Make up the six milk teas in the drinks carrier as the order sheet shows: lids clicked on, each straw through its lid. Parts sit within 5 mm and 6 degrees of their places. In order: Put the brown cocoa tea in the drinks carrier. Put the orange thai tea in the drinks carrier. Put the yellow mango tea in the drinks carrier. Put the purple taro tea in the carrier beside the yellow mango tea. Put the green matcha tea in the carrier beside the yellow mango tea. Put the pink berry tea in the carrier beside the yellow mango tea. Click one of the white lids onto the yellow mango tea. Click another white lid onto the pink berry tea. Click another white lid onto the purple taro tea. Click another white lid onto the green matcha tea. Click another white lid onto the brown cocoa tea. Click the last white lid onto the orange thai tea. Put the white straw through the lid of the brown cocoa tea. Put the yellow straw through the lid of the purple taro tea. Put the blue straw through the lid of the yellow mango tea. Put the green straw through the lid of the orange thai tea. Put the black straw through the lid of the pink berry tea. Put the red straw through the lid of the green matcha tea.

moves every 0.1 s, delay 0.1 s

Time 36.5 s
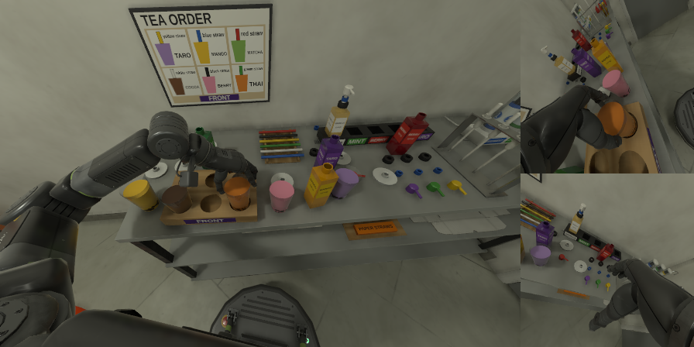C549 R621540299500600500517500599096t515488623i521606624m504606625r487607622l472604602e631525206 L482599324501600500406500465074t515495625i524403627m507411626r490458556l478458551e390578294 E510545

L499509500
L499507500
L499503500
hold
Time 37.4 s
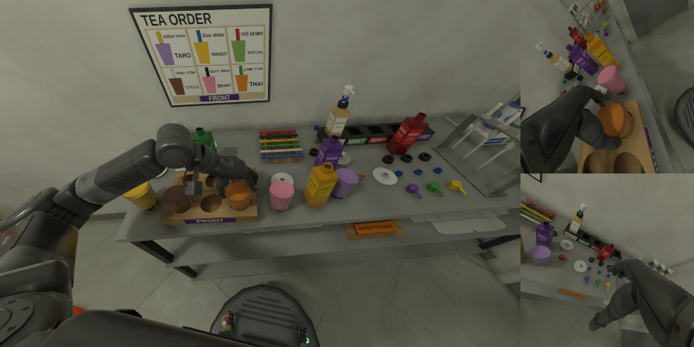C549 R621540299500600500517500599096t515488623i521606624m504606625r487607622l472604602e631524206 L482605324501600500406501466076t515498624i524404627m506411626r490458556l478458551e389581293 E510545

Lt500501500i500497499m500497500
L499498500t500502500m500497500
L499490500t500511500i500495499m500489500r500501504l501502502
L498479500i500491498l500501503
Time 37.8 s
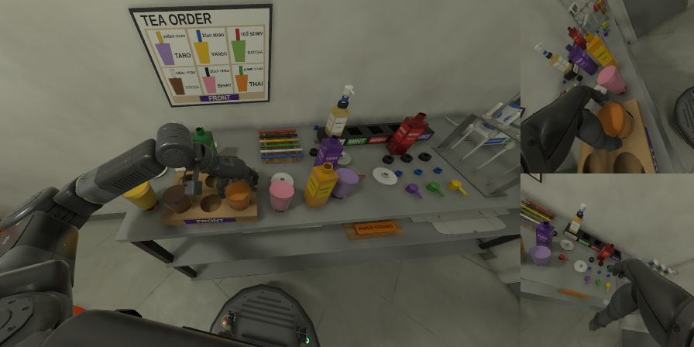C549 R621540299500600500517500599096t515488623i521606624m504606625r487607622l472604602e631524206 L482604324501600500406500466080t515500625i524403627m506407626r490458556l478458551e389581293 E510545

L497467502i500490497r500503504l501502506
L494459506i500495499r500501505l500501504
L486457515
L476461524r500499503l500500502
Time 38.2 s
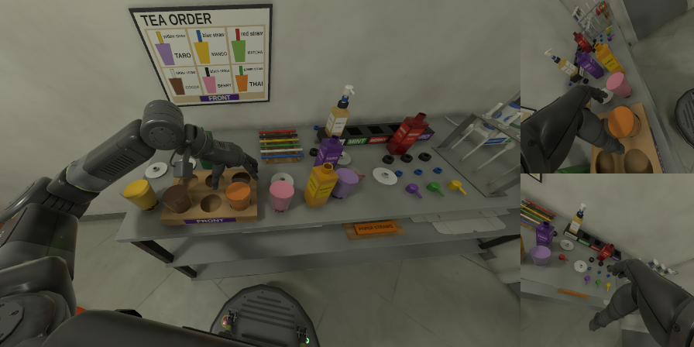C549 R621540299500600500517500599096t515488623i521606624m504606625r487607622l472604602e631524206 L481591326501600500406501466096t515509624i524394624m506398626r490461563l478460557e390576296 E510545

L466473532r500500502
L460484536r500500502l500500502
L456491536i500501501
L454494533i500503501
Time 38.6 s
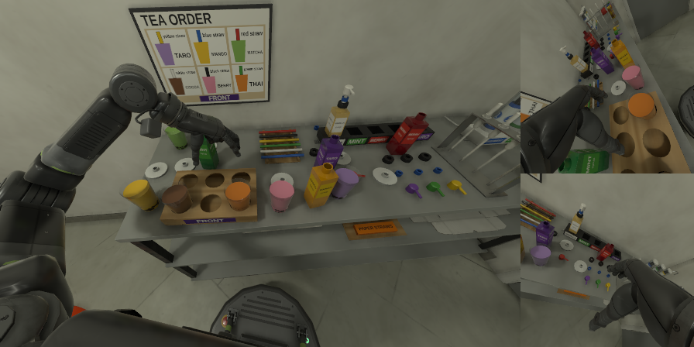C549 R621540299500600500517500599096t515488623i521606624m504606625r487607622l472604602e631525206 L467581339501600500406501466096t515509624i524395624m506398626r490460566l478460559e387570296 E510545

L449496526l501501501
L446498518
L445499508501499500500
L443500499
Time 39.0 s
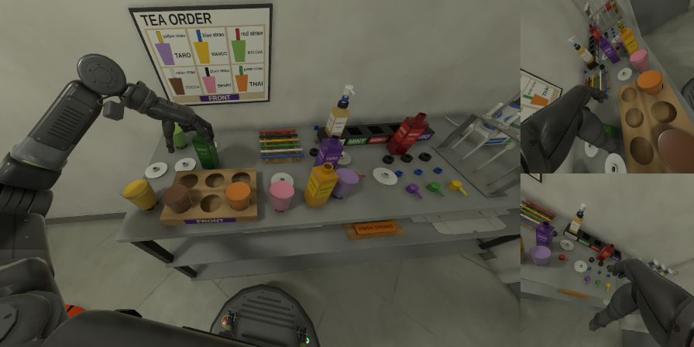C549 R621540299500600500517500599096t515488623i521606624m504606625r487607622l472604602e631525206 L446579348501600500406501466096t515509624i524398625m506398626r490460566l479461560e382567290 E510545

L444501489
L447502480501500501500
L451503472
L454504468501499500500
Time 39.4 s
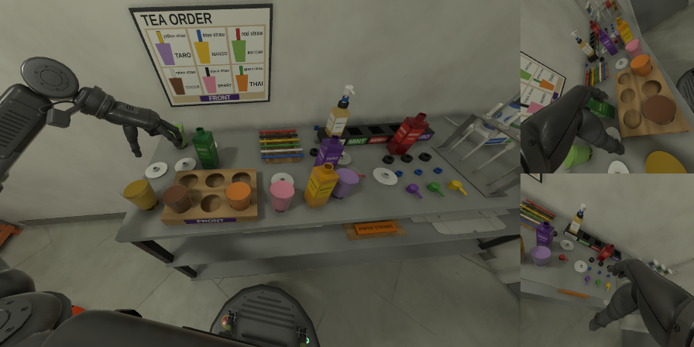C549 R621540299500600500517500599096t515488623i521606624m504606625r487607622l472604602e632525206 L427580345501600501406501465096t515509624i524398625m506398626r490460566l479461560e372562275 E510545

L456507467e484440440
L459512470e494446450
L467524480499501500500e499468470
L478535490498501501500
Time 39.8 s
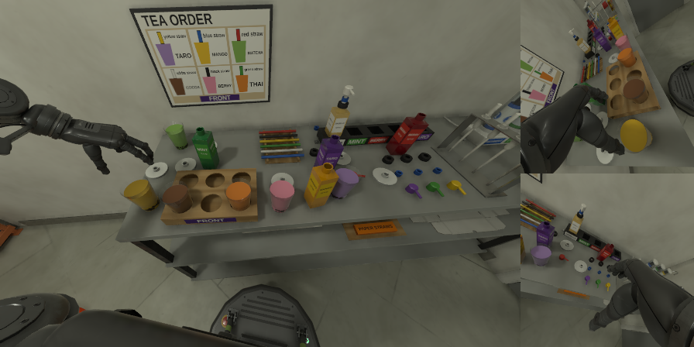C549 R621540299500600500517500599096t515488623i521606624m504606625r487607622l472604602e632525206 L409583332501600502407502465096t515509624i524398625m506398626r490460566l479461560e365540252 E510545

L489536497498501501500
L495528500
L499516501
hold
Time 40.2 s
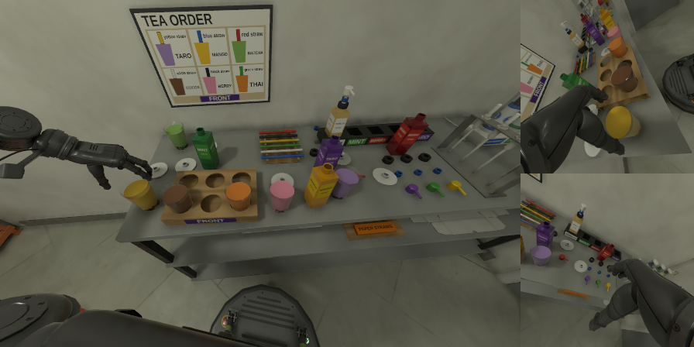C549 R621540299500600500517500599096t515488623i521606624m504606625r487607622l472604602e632525206 L402598329501600500406501466096t515509624i524398625m506398626r490460566l479461560e365537249 E510545

hold
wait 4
L502500502
hold
hold
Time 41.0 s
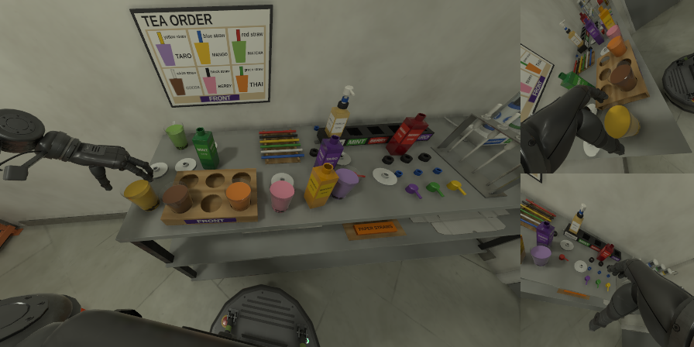C549 R621540299500600500517500599096t515488623i521606624m504606625r487607622l472604602e632525206 L403598329500600500406500466096t515509624i524398625m506398626r490460566l479461560e365538250 E510545

hold
L501505500
L501510500
L501513501
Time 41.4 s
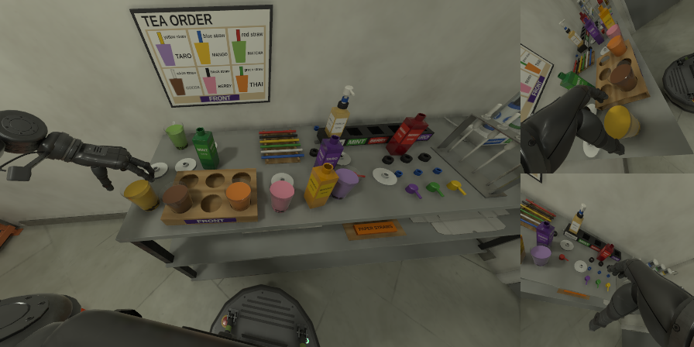C549 R621540299500600500517500599096t515488623i521606624m504606625r487607622l472604602e632525206 L403599329500600500406500466096t515509624i524398625m506398626r490460566l479461560e365538250 E510545

L500513501
L500513501
L501511500
L501507500
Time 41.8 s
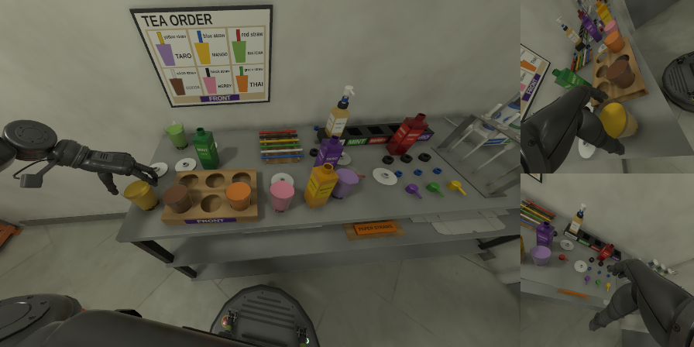C549 R621540299500600500517500599096t515488623i521606624m504606625r487607622l472604602e632525206 L403605329500600500406500466096t515509624i524398625m506398626r490460566l479461560e365539251 E510545

hold
hold
L500499501499500500500
hold
hold
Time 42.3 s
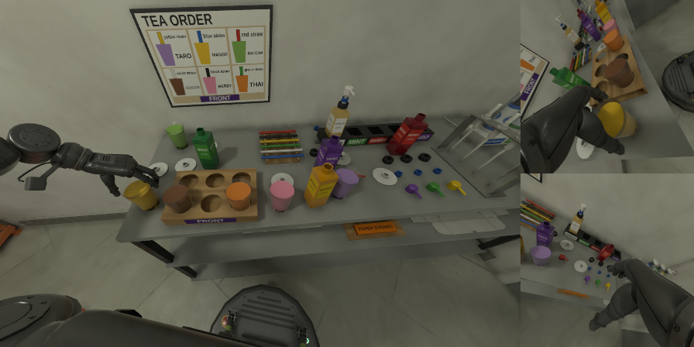C549 R621540299500600500517500599096t515488623i521606624m504606625r487607622l472604602e632525206 L403606329500600500406500466096t515509624i524398625m506398626r490460566l479461560e365540251 E510545

hold
Lt500493500i500506500m500504499
hold
Lt500494500i500505500m500505500
Lt500494500i500505500m500506500
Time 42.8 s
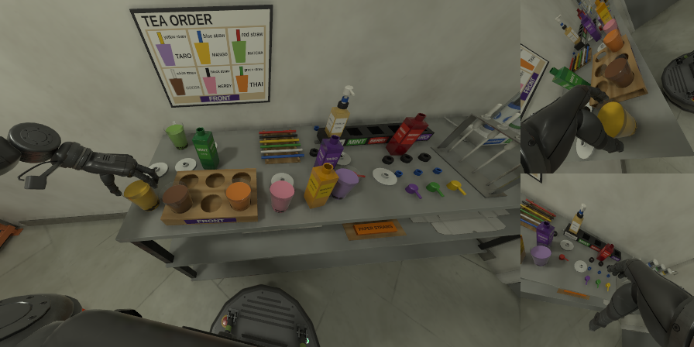C549 R621540299500600500517500599096t515488623i521606624m504606625r487607622l472604602e632525206 L403606329500600500406500466089t515505624i524402625m506400625r490460566l479461560e365540252 E510545

Lt500493500i500505500m500506500
Lt500494500i500505500m500505500
Lt500499500i500505500m500506500
Li500505500m500505500
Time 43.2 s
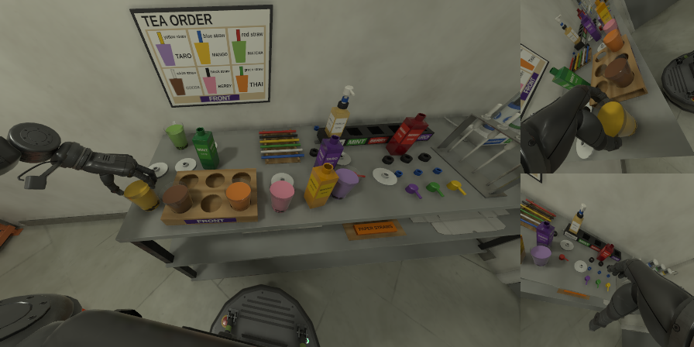C549 R621540299500600500517500599096t515488623i521606624m504606625r487607622l472604602e632525206 L403606329500600500406500466074t515497624i523409625m506408625r490460566l479461560e365540252 E510545

Li500501500m500501500
Lt500491500i500501500m500501500l500500499
Lt501485500i500504500m500503500r500500497l500500498
Lt501481500i500507500m500506500l501500497
L501493501t501484500m500507499r500500497
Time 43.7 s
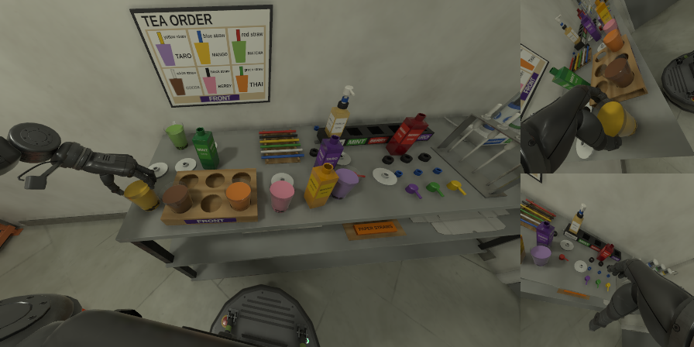C549 R621540299500600500517500599096t515488623i521606624m504606625r487607622l472604602e632525206 L403606329500600500406500466071t515496624i524410625m506410625r490460565l479461559e365540252 E510545

L502483501t500484500i499510501m500509500r500500497l501499497
L507471505500498500500i499510500m500509499r500500497
L517462511500496500500r500500497l500500498
L529463519500494500500t501483499i499509500m500508499r500500497l500500498
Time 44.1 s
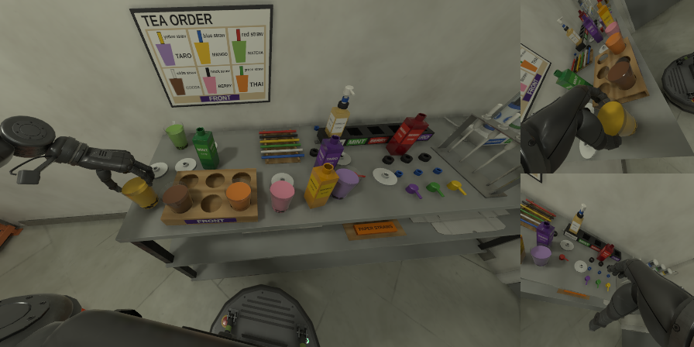C549 R621540299500600500517500599096t515488623i521606624m504606625r487607622l472604602e632525206 L404601330500600499406500465070t515495624i524411626m506411625r490460561l479460555e365539251 E510545

L538470525500493500500
L545478527500492500500i499508500r500499498l500499498
L548482525500491500500
L552485521500490500500
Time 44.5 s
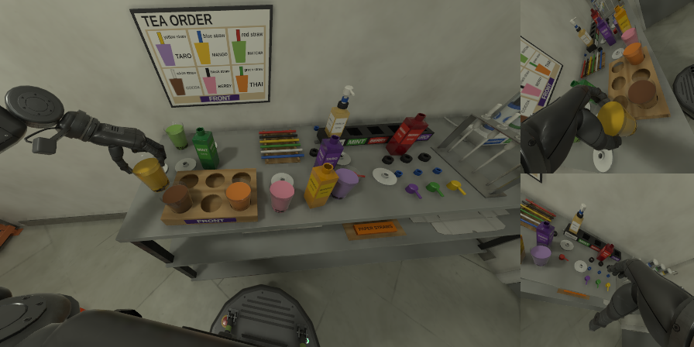C549 R621540299500600500517500599096t515488623i521606624m504606625r487607622l472604602e632525206 L415590337500600499409500458069t515495624i524411625m506411625r490460559l479460553e366550261 E510545

L554488516501490500500r499499499l500499499
L556490511501490500500
L556492507500490500500
L552499504500491500500r500499499l500499499
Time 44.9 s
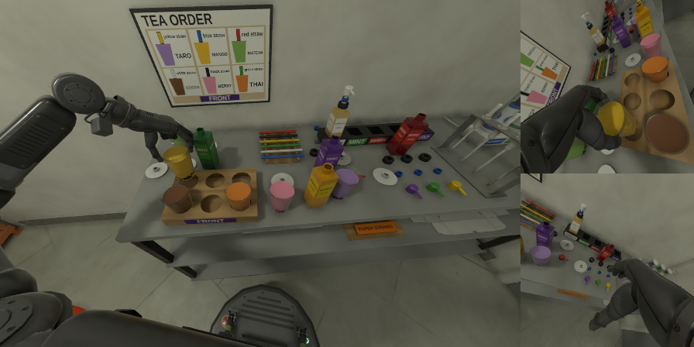C549 R621540299500600500517500599096t515488623i521606624m504606625r487607622l472604602e632525206 L439584346500600500417500444069t515495624i524411625m506411625r490459557l478459552e374564278 E510545

L543509503500493499500
L528517501500495499500
L513521500r500498499
L503517499
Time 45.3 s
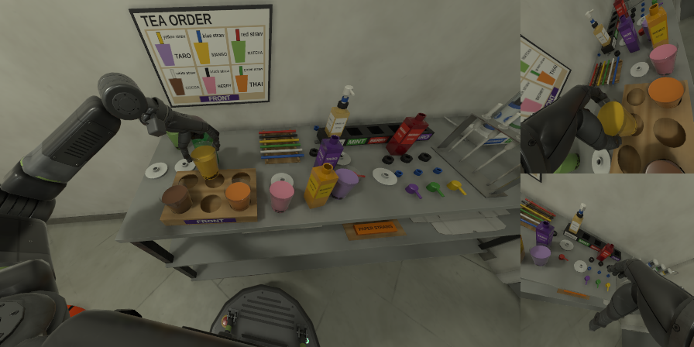C549 R621540299500600500517500599096t515488623i521606624m504606625r487607622l472604602e631525206 L456586347500600500423500437069t515495624i524411625m506411625r490458556l478458551e382570289 E510545

L500509499
hold
hold
hold
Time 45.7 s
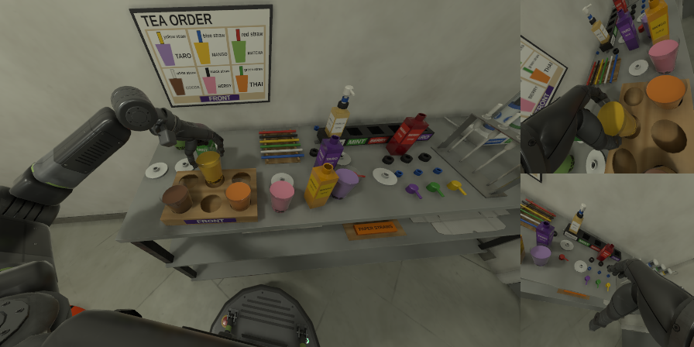C549 R621540299500600500517500599096t515488623i521606624m504606625r487607622l472604602e632525206 L458592347500600500424500436069t515495624i524411625m506411625r490457556l478458551e382572288 E510545

hold
L499498500
L498498499
hold
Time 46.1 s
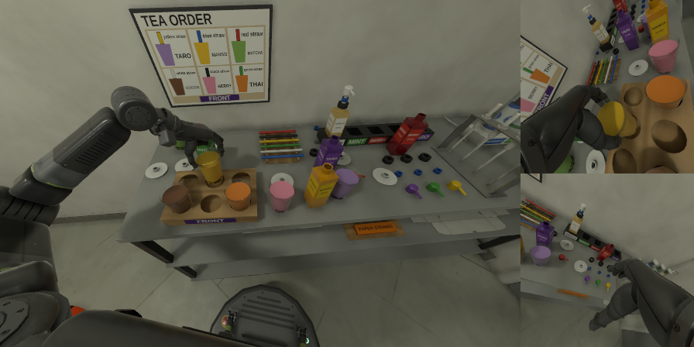C549 R621540299500600500517500599096t515488623i521606624m504606625r487607622l472604602e632525206 L458592347500600500423500436069t515495624i524411625m506411625r490457556l478458551e382572288 E510545

hold
hold
L500506500501500500500
L500514500
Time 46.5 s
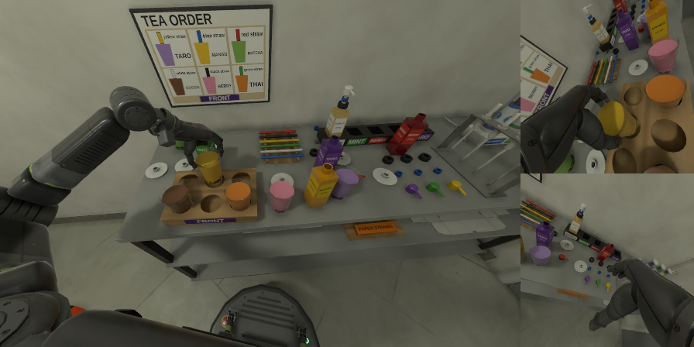C549 R621540299500600500517500599096t515488623i521606624m504606625r487607622l472604602e632525206 L458592347500600500424500436069t515495624i524411625m506411625r490457556l478458551e381572288 E510545

L499521499
L499521499
L499518499
L500513500
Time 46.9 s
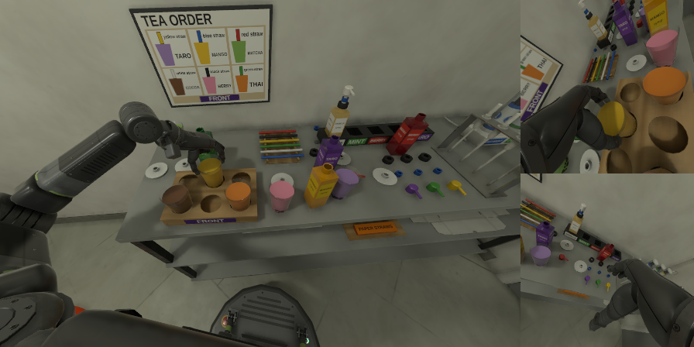C549 R621540299500600500517500599096t515488623i521606624m504606625r487607622l472604602e632525206 L458601347500600500424501436069t515495624i524411625m506411625r490457556l478458551e380574285 E510545

L500509500
L500506499
L500503499
hold
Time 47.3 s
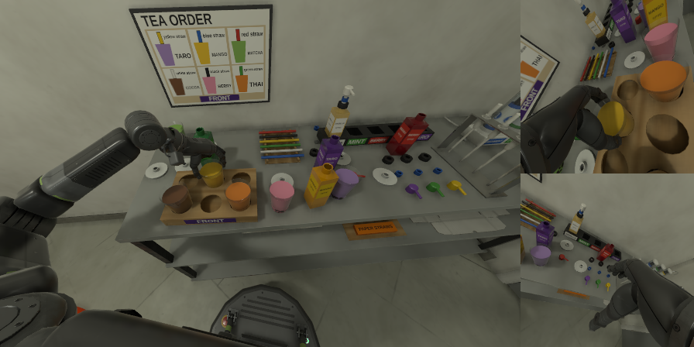C549 R621540299500600500517500599096t515488623i521606624m504606625r487607622l472604602e632525206 L458605347500600500424500436069t515495624i524411625m506411625r490457556l478458551e380575284 E510545

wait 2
L500500500t500487500i499506500m500506499
Lt500496500i500502500m500502500
Lt500501500i500499500m500499500
Lt500501500i500499500m500499500
L499500500t500502500i500498500m500498500
L499498500t500502500i500498500m500498500
L499489500t500506500i500495500m500495500r500501501l500501501
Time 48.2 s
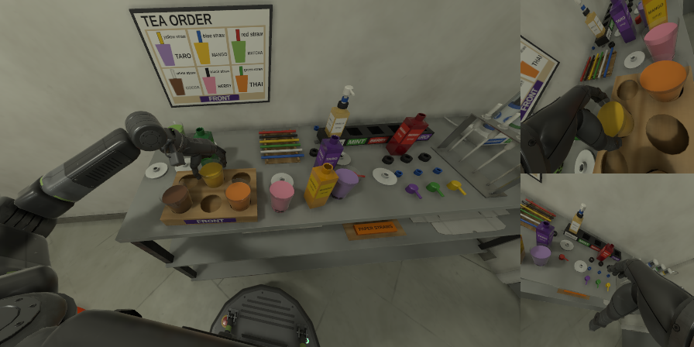C549 R621540299500600500517500599096t515488623i521606624m504606625r487607622l472604602e632525206 L458605347500600500423501436074t515498624i524409625m506409625r490457556l478458551e380575284 E510545

L500479500t500510500i500490500m500490500r500501502
L506468501500502500500t500509500i500491500m500491500r500502506l501502505
L514463501500504500500m500494500r500501504l501501503
L530467503500508500500r500501506l501501506
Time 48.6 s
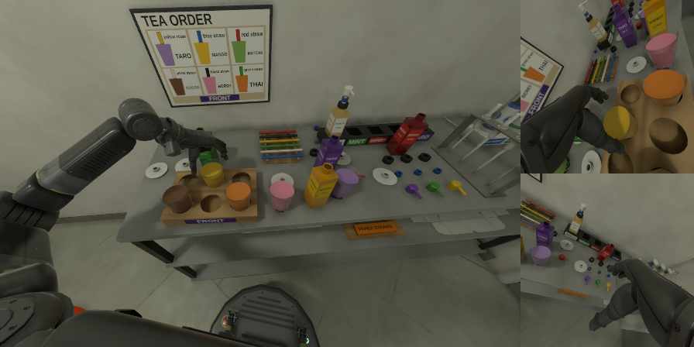C549 R621540299500600500517500599096t515488623i521606624m504606625r487607622l472604602e632525206 L459596347500600501422501437095t515509624i524398625m506399625r490459560l478460554e381574286 E510545

L545475504500512501500r500501505e534500539
L554483504500514501500l500501504
L556486504500515500500
L557488504500515500500r500500501
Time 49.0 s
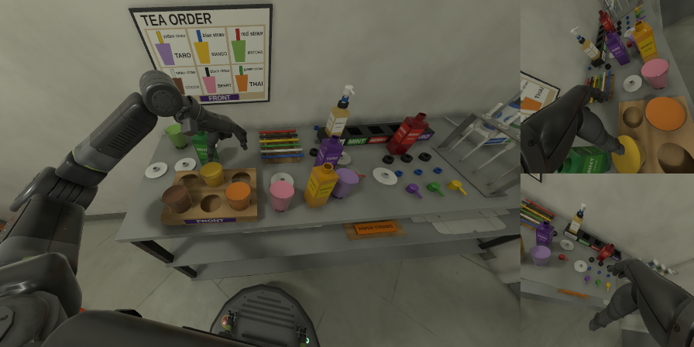C549 R621540299500600500517500599096t515488623i521606624m504606625r487607622l472604602e631524206 L477586348499600501413500451096t515509624i524398625m506398625r490460565l479461559e394573301 E510545

L556489504500515500500
L556490503500515500500
L556490503500516500500
L555491503501515500500
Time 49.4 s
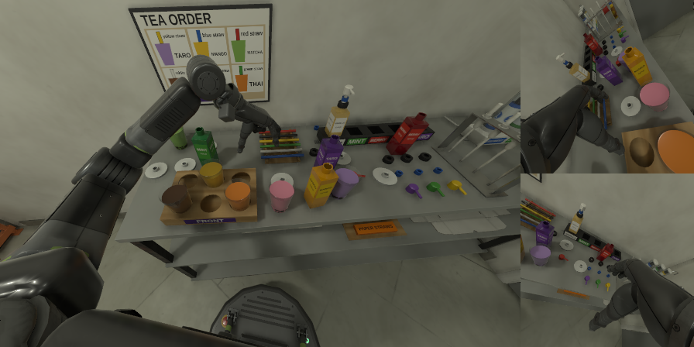C549 R621540299500600500517500599096t515488623i521606624m504606625r487607622l472604602e631524205 L500582350499600500404499471096t515509624i524398625m506398625r490460566l478461560e414572314 E510545

L555491503501515500500
L555492503500515499500
L555493503500515499500
L555494502501515500500
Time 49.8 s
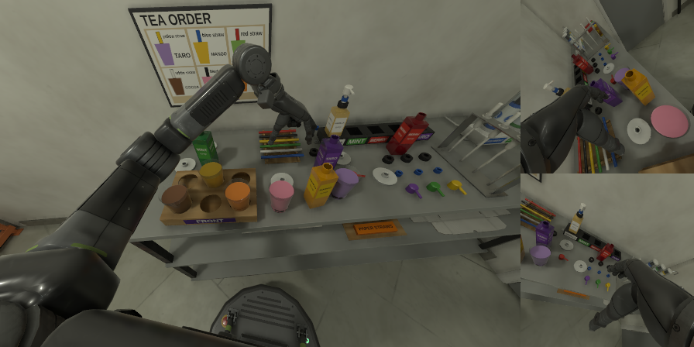C549 R621540299500600500517500599096t515488623i521606624m504606625r487607622l472604602e631524205 L521579351499600500401499489096t515509624i524398625m506398625r490460566l478461560e436567321 E510545

L556495500501515500500
L556500496500515499500e556480496
L554505491500515499500e551477492
L549512483500514499500e542479491
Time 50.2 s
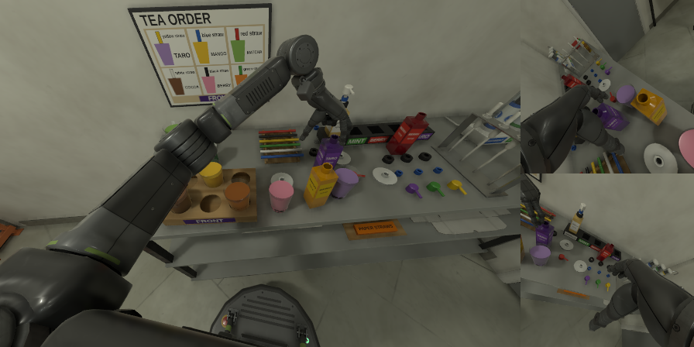C549 R621540299500600500517500599096t515488623i521606624m504606625r487607622l472604602e631524205 L544578352499600500401499511096t515509624i524398625m506398625r490460566l478461560e460560321 E510545

L544518476501513499500e534485490
L535529474500511499500e524495491
L528534476500509498500e518500493
L516534485e510504497
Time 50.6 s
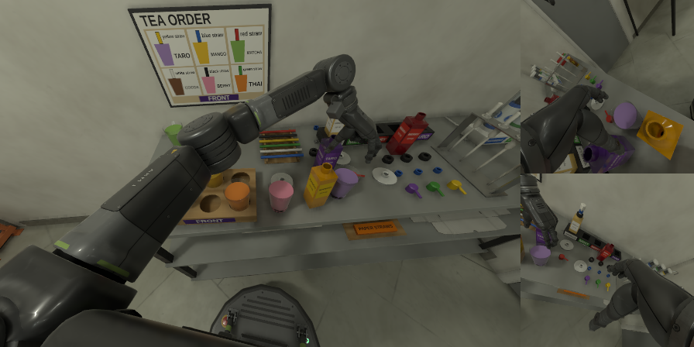C549 R621540299500600500517500599096t515488623i521606624m504606625r487607622l472604602e630524206 L564588342499600500405499531096t515509624i524398625m506398625r490460566l478461560e474553318 E510545

L506527493500502499500e502505498
L499515498
hold
hold
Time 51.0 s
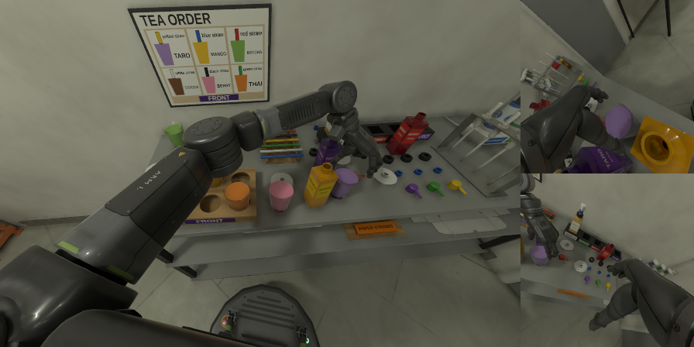C549 R621540299500600500517500599096t515488623i521606624m504606625r487607622l472604602e630524205 L567598340500600500406500534096t515509624i524398625m506398625r490460566l478461560e476555317 E510545

hold
hold
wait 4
L498504498
L498509498e500501500
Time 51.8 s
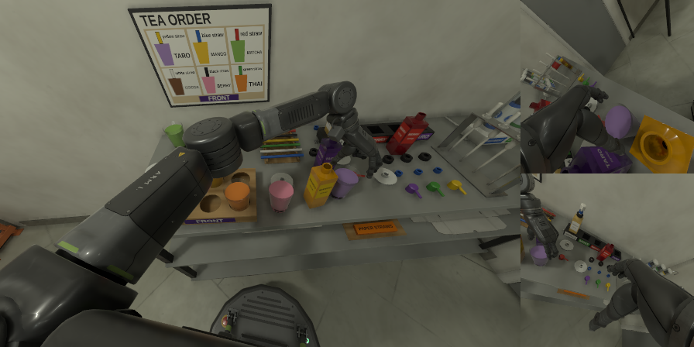C549 R621540299500600500517500599096t515488623i521606624m504606625r487607622l472604602e631524205 L567598340500600500406500534096t515509624i524398625m506398625r490460566l478461560e476555317 E510545

L499512499e501500500
L499511500e502499500
L499513499e502505499
L499511499
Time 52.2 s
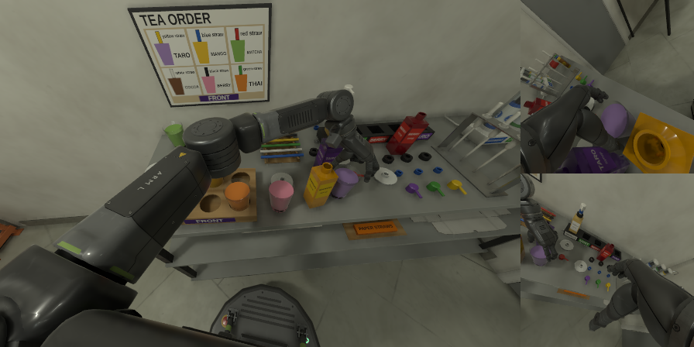C549 R621540299500600500517501599096t515488623i521606624m504606625r487607622l472604602e631524205 L567602339500600500406500534096t515509624i524398625m506398625r490460566l478461560e475556317 E510545

L499507499
L499501499
hold
hold
hold
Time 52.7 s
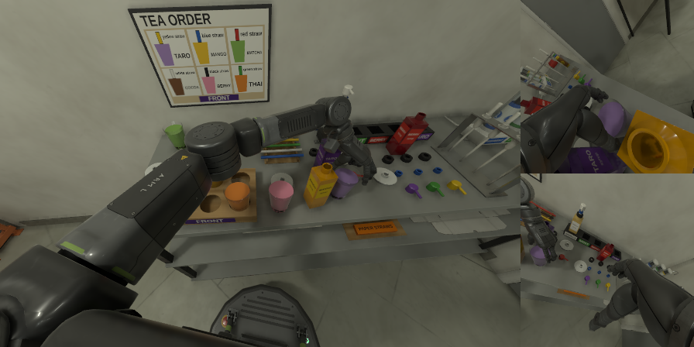C549 R621540299500600500517500599096t515488623i521606624m504606625r487607622l472604602e631524206 L567606339500600500406500534096t515509624i524398625m506398625r490460566l478461560e475558317 E510545

Lt500494500i500506500m500505500
hold
Lt500495500i500505500m500505500
Lt500495500i500505500m500505500
Lt500494500i500505500m500505500
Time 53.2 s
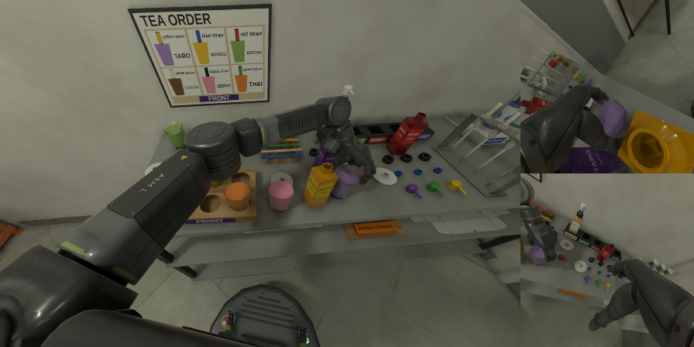C549 R621540299500600500517500599096t515488623i521606624m504606625r487607622l472604602e631524205 L567606339500600500406500534084t515503624i524404625m506403625r490460566l478461560e475558317 E510545

Li500505500m500505500
Lt500495500i500505500m500505500
Lt500499500i500505500m500505500
Li500501500m500505500
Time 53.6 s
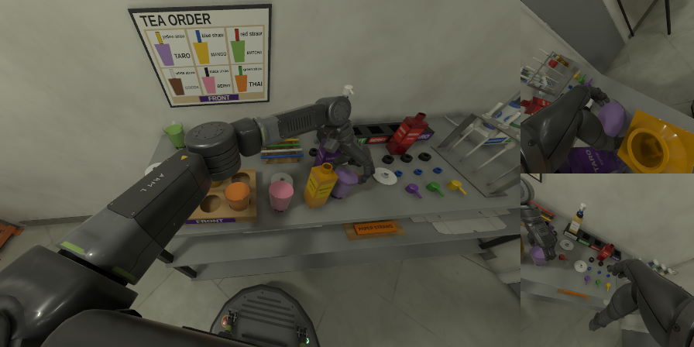C549 R621540299500600500517500599096t515488623i521606624m504606625r487607622l472604602e631524205 L567606339500600500406500534073t515498624i524410625m506410625r490460566l478461560e475558317 E510545

Lt500495500i500501500m500501500
Lt500489501i500504501m500502500r500500498l501500498
Lt500483500i499507500m500505499r500500497
L499493499t501483500i499508500m500507499l501500497
L499483499r500500497
L499466500500498500500r500500497l501500497
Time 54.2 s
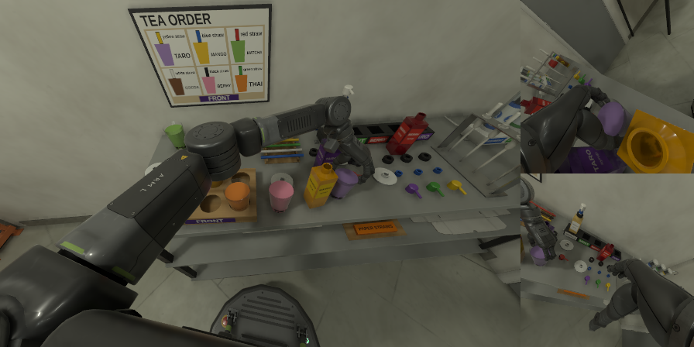C549 R621540299500600500517500599096t515488623i521606624m504606625r487607622l472604602e631524205 L567605339500600500406500534070t515496624i524411625m506410625r490460563l479461557e475558317 E510545

L499451500500496500500r500500497
L499442501500494500500r500500497l500500498e501463500
L498440501500493500500r500500497l500500498e500457498
L496440503500491500500e497459496
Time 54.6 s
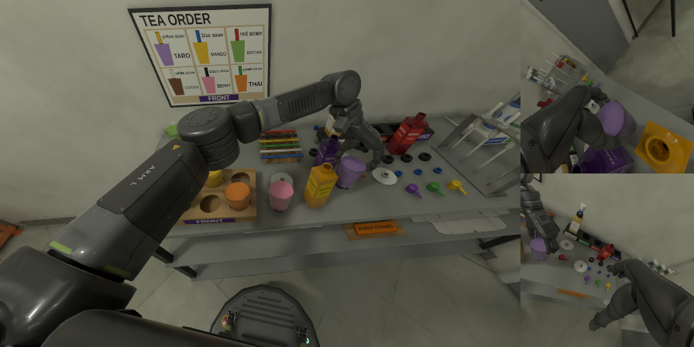C549 R621540299500600500517500599096t515488623i521606624m504606625r487607622l472604602e630524205 L567589339500600500405500530070t515496624i524411625m506410625r491460560l479461554e475548317 E510545

L492442502500490500500e496466497
L484446503500489500500r499499499l500499499e484469498
L472450503500488500500
L460459503500487500500
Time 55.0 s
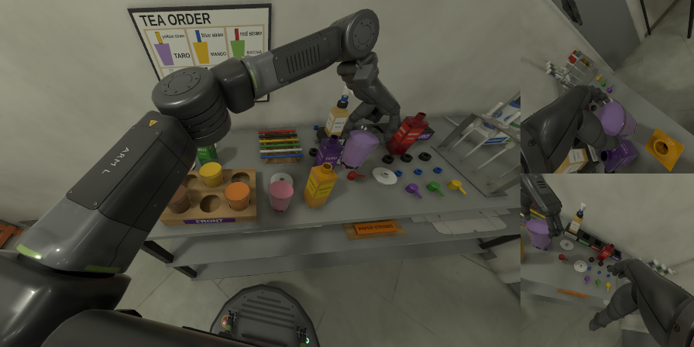C549 R621540299500600500517500599096t515488623i521606624m504606625r487607622l472604602e630524205 L564566341500600500401500516070t515496624i524411625m506410625r490460558l479461553e471533317 E510545

L451470503500487500500t500485500r500499499l500499499
L445479503500488500500
L443485502500489500500
L443490501500489500500r500498499l500499499
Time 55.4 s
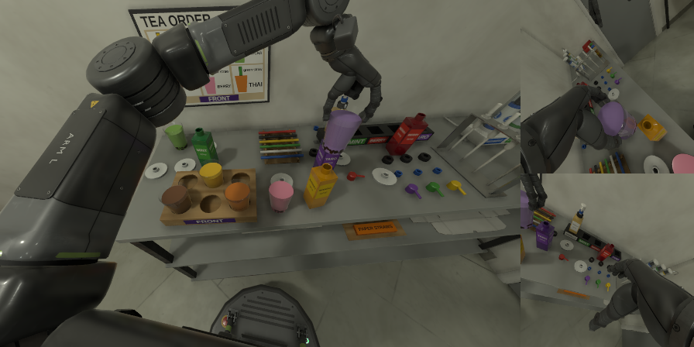C549 R621540299500600500517500599096t515488623i521606624m504606625r487607622l472604602e631524206 L549554343500600500400500500070t515496624i524411625m506410625r490459557l478459552e451526319 E510545

L442493500500489500500
L442497500500490500500e445499491
L442499500499491500500e448500488
L442501500499491501500e450502485
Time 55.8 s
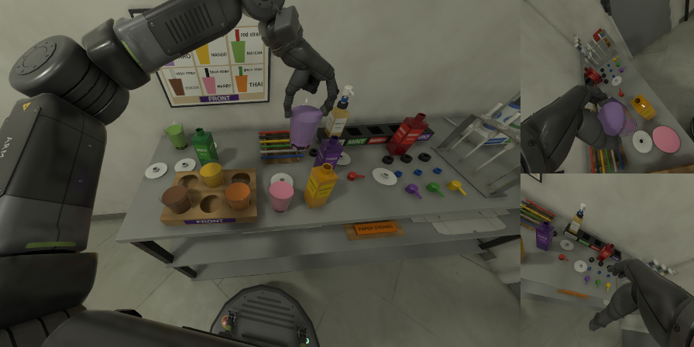C549 R621540299500600500517500599096t515488623i521606624m504606625r487607622l472604602e631525205 L523551343501600501401501483070t515496624i524411625m506410625r490457556l478458551e428525317 E510545

L442502500499490501500e452505483
L442504500500490501500e452508480
L443505500500491500500e453510477
L442506500500491500500e456511475
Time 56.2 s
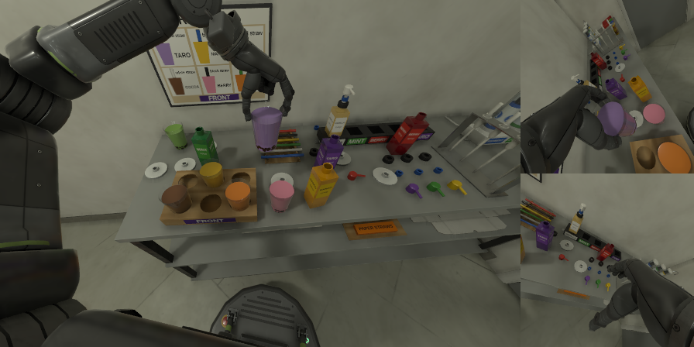C549 R621540299500600500517500599096t515488623i521606624m504606625r487607622l472604602e631524205 L503552343500600500404500471070t515496624i524411625m506410625r490457556l478458551e407527310 E510545

L443507500500491500500e459513473
L443507500500490500500e460514470
L443508500500490500500e464514469
L443509500500490501500e466514467
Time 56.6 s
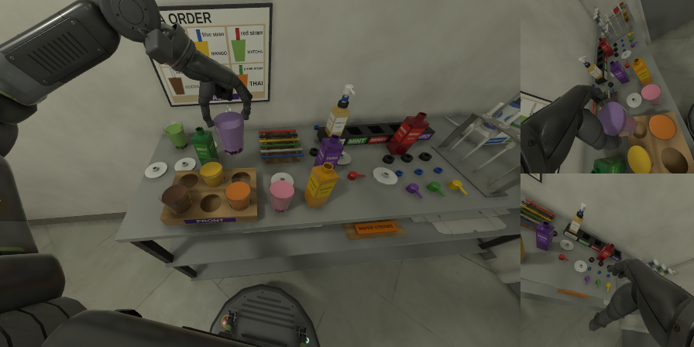C549 R621540299500600500517500599096t515488623i521606624m504606625r487607622l472604602e631524205 L477556344501600500410501457070t515496624i524411625m506410625r490457556l478458551e390532299 E510545

L443511500499490501500e469515466
L445514501499489500500e473515466
L447520501500488500500e475516465
L453528502500487500500
